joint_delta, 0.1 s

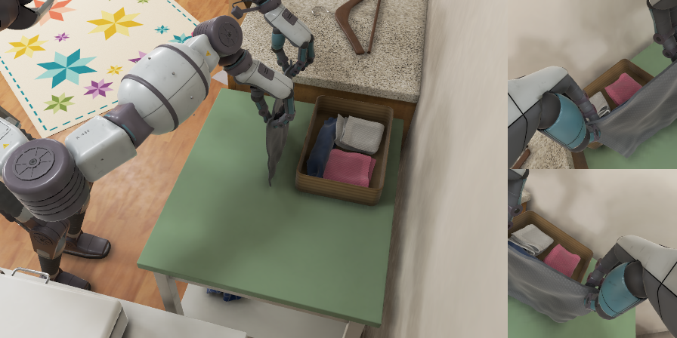R joints 118 28 -81 95 55 -84 67, 839 8 249, 1 0 -100, 100 -1 1, 0, tips 22 47 152, 31 68 154, 6 67 153. L joints 127 50 -93 98 70 -63 45, 848 205 249, 1 0 -100, -99 16 -1, 1, tips 21 -46 152, 29 -68 154, 5 -67 153. Torso joints 408. Camera 1004 -855 1079, -16 63 -76, 97 23 -1

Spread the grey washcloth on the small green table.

R488507494518473510517499t502516494i499487495m500497498 L486509498519467516523499t502484494i500512495m501502499
